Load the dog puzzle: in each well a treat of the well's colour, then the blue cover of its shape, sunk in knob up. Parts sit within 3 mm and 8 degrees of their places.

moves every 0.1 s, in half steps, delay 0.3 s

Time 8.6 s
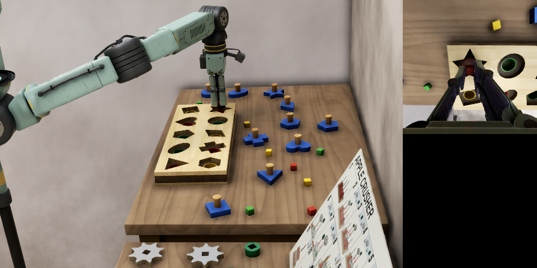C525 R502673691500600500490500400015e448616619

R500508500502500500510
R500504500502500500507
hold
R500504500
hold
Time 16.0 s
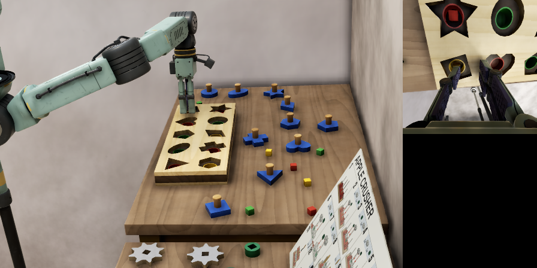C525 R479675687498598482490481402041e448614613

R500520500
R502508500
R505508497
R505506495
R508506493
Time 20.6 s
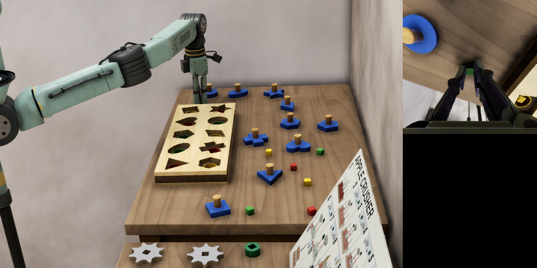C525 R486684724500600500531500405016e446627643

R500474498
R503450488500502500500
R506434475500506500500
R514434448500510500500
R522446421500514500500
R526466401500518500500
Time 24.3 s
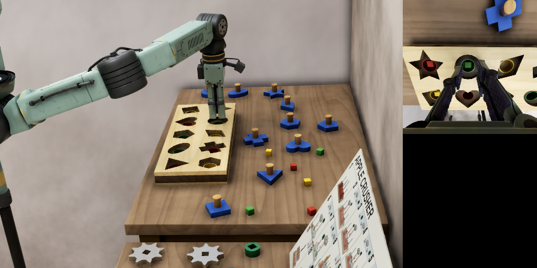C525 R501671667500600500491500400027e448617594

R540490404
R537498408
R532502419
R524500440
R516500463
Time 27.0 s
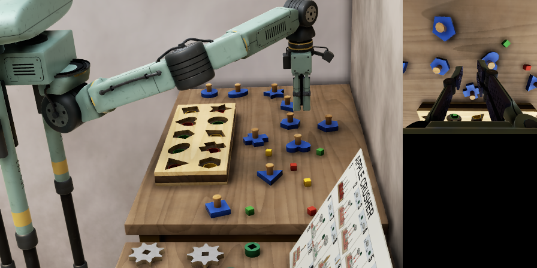C525 R557663648500600500491500400027e487614593

R501494496500492500500
R505490489500482500500
R508488471500472500500
R515490452500464500500
R521494435500460500500
R525500426500458500500
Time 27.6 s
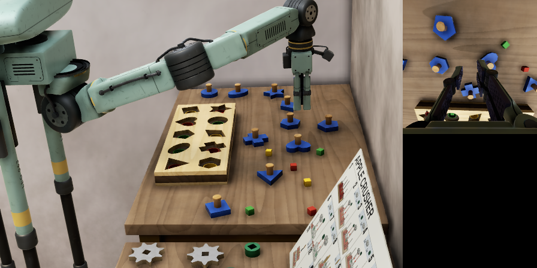C525 R558662647500600500496500400027e487614593

R524512428500460500500
R521526433500460500500
R518546447498458500500
R513562460498458500500
R510564475500460500500
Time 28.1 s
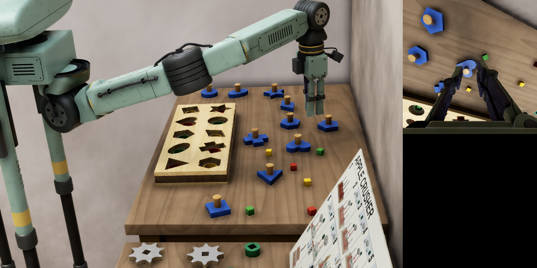C525 R563662632500600501530501405027e485616588

R503558486500462500500
R501542496500468500500
R500526500500476500500
R500510500500488498500
R500504500
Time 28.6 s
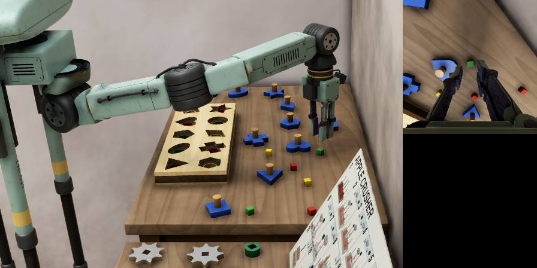C525 R566675622500600500562500421027e485624583

hold
hold
R500508500
R500518498500498502500
R500526498
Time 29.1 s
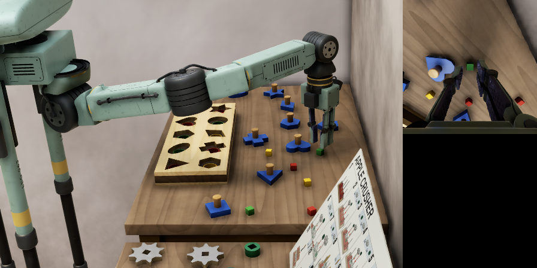C525 R566679622500600500570500429027e485626582

R500526500500500500494
R500518500
R500510500
R500504500
hold
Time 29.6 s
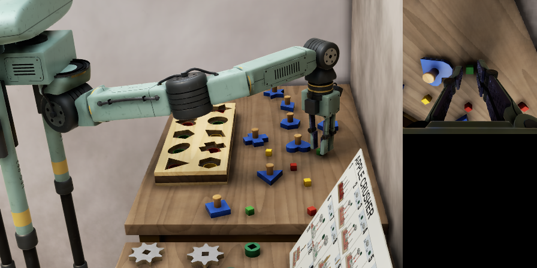C525 R566684622500600500570500429025e486628581

hold
R500500500500500500491
hold
hold
hold
R500496500
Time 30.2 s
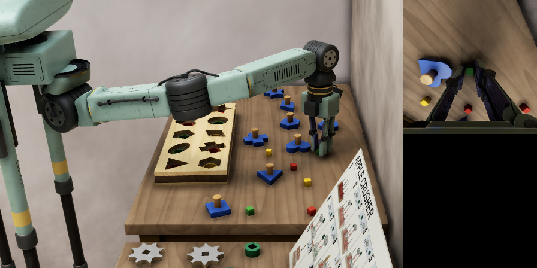C525 R566685622500600500570500429021e485629581

R500484500
R498468502500500500496
R491438502500498500500
R482418506500496500500
R459418511500492500500
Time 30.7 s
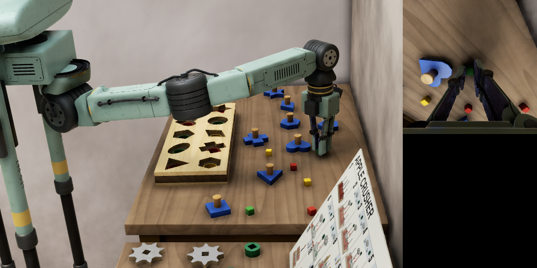C525 R566683622500600500570500429015e485628581

R434436520500488502500
R410464525500484502500
R395486532500482502500
R386500532500478502500
R384502534502474502500
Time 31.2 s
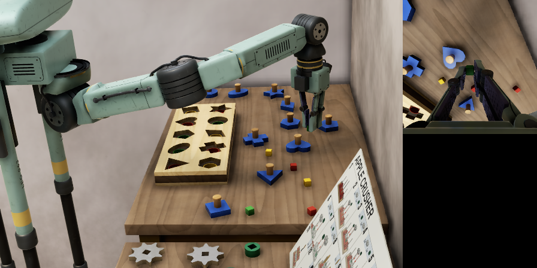C525 R558666624501600500574499433015e481619578

R386502534502470502500
R385500536502466502500
R386500534500464502500
R382502535500466502500
R382502535500468502500
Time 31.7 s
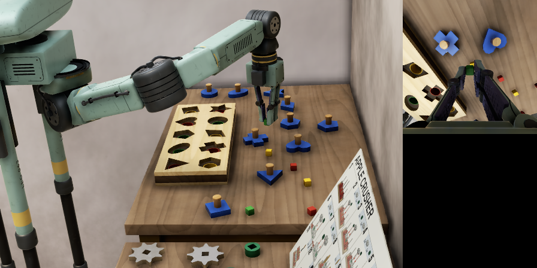C525 R530665633501600500586499449015e470615565

R383502535501472504500
R386504532501476504500
R388508534502480502500
R392520533502484502500
R408530529500486502500
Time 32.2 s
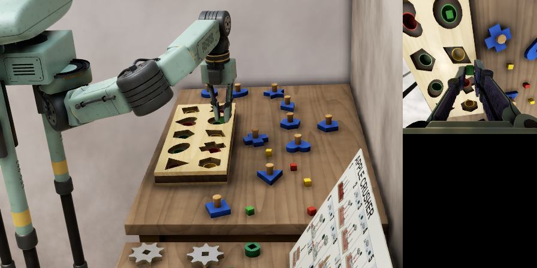C525 R501665641501600499597499476015e464614560

R439536517
R467534509502494502500
R491520504
R498508502
hold
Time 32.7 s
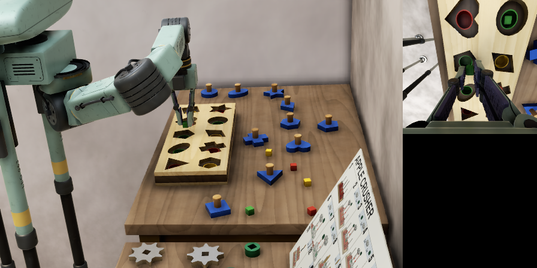C525 R477670648501600499599499489015e463613559

R500500500
R500502500
R500508500
R498516502
R498522502
R498522502
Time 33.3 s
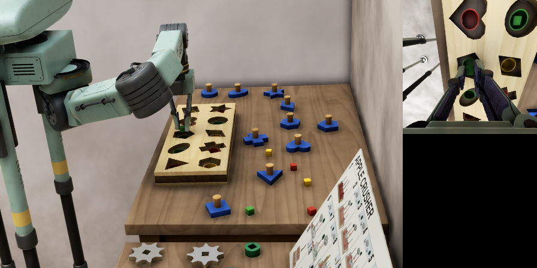C525 R476673649500600500600500490015e463615559

R500514500
R500508500500500500510
R500504500500500500507
hold
hold
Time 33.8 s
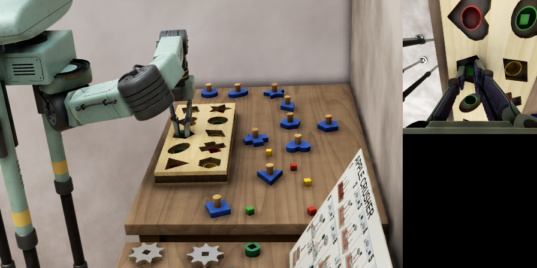C525 R475677649500600500600500490015e464616559

R504504499
hold
hold
hold
R514500503500488490540
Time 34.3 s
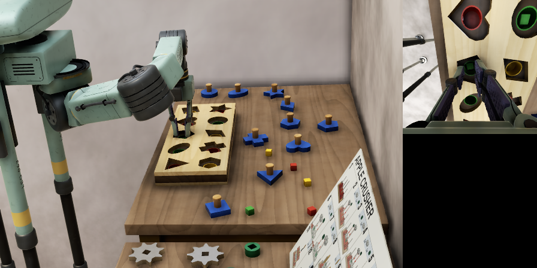C525 R475677649500600500600500490022e464616559

R523494507500474480540
R531492509502466474540
R529492508501466476537
R529492508501468476500
R526494510503468476500
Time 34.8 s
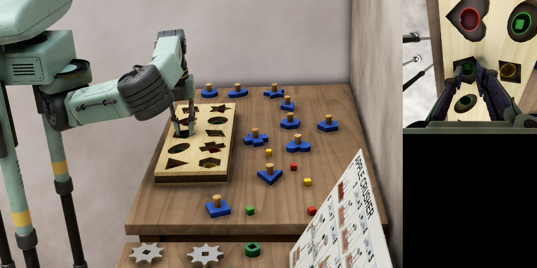C525 R477677649507600501600493499029e464616559

R515508505503480486500e498520491
R506522501501492494500e503520495
R500526500
R500520500500502500500
R501510494500514500500
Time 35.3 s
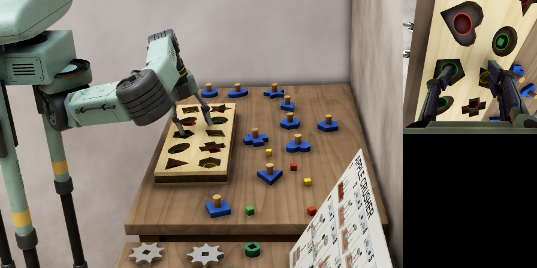C525 R484676652525597507594475524066e463619557

R507508489500526500500
R507506485500532498500
R507504485500530498500
R505500489498520498500
R503494495
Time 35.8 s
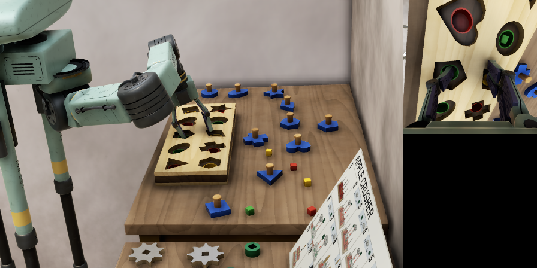C525 R484679651525597505595475517066e464619558

R500482498
R498472500500500502460
R482476498501500515500
R467488501500500529500
R457496501498500534500
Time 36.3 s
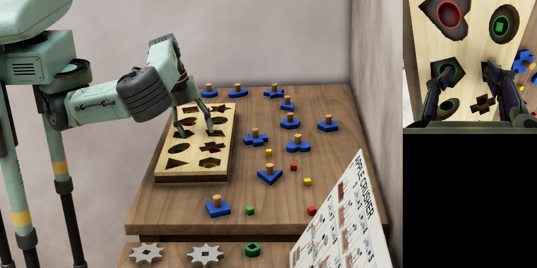C525 R485678649526597501597474503066e463616558

R457498501498500534500
R471498500499500522500
R490500500500500510500
hold
R500500500
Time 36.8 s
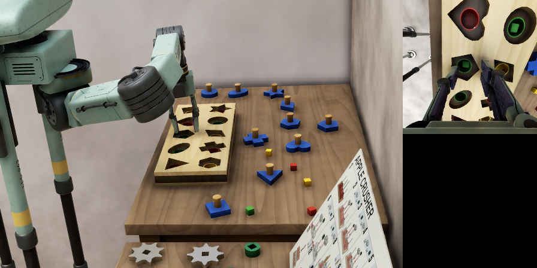C525 R477674649504600500600496503038e464617559

R500500500500502500539
R500500500500516500500
R500500500500534500500
R500500500500556500500
R500500500500572500500e494488501
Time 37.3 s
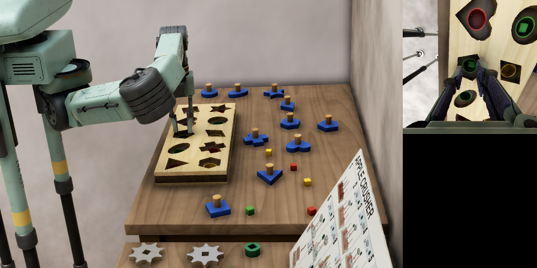C525 R476674649500600500600500503027e465618559

R500500500500582500500e500498502
R500500498498582498500
R506500491494562492500e499484506
R512500482487542487500e508494510
R517502477483530484500e509490514
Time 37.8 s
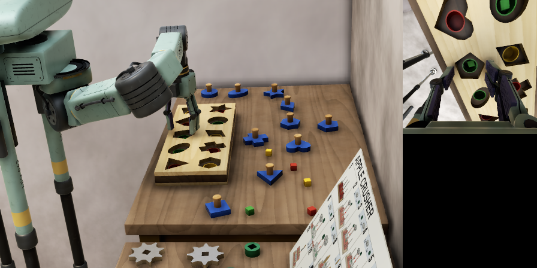C525 R475674649500600500589500454064e463614559

R520502476481528483500e510484519
R517500477481528483500e516488522
R517504479483526486500e514486521
R511516486488516491500e511490517
R504526493
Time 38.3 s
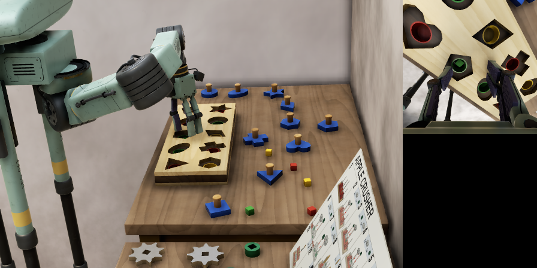C525 R479674644509599488563485424065e464611562

R500526500
R500518500
R496510499
R497508497
R495506495498500500500
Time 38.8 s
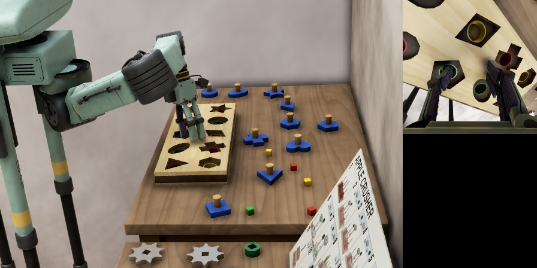C525 R481679641513597478552474418065e467610565

R493506494
R495500495
R497494497
R500480500
R499472504502500500461
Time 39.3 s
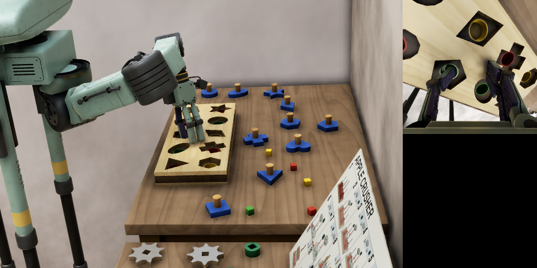C525 R480679641514597479551475418065e467610565

R493478515513500507500
R484490527523500515500
R480496536529500519500
R482496537529500519500
R489496522520500513500
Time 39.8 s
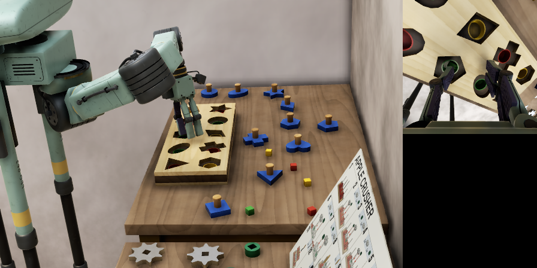C525 R479675642512597481552478417058e465609563

R494498509
hold
hold
hold
hold
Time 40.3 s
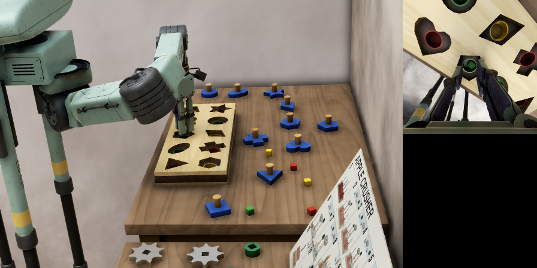C525 R475674649500600500553500415026e465618559

R500502500
hold
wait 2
R498500498500514500539
R500500498500532500500
R500500500500556500500
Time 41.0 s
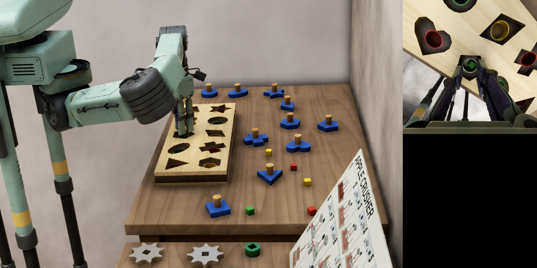C525 R475674649500600500553500415027e465618559

R500500502500572500500e489474502
R500500500500580500500e498496500
R500500500500582500500e498496500
R500500500500580500500e502506498
R498500498498578500500e502500500
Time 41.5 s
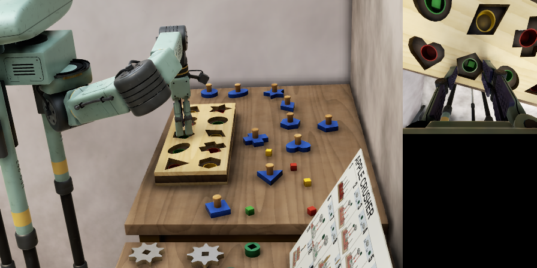C525 R475674649500600500514500401052e463613559

R494502490491560504500
R487502483484542509500e511490515
R482502480481530512500e521506517
R482502478480528514500e519504517
R483500476478528516500
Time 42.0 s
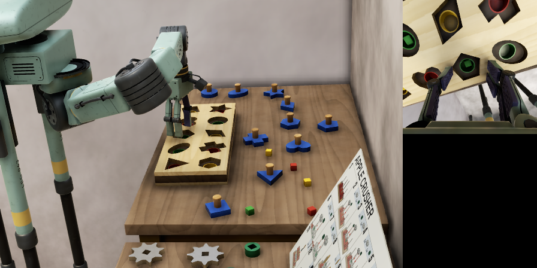C525 R474674647498600496453496412066e463613560

R482502478480526514500
R489516485488516508500
R495528495495506503500
R500526500
R500518502
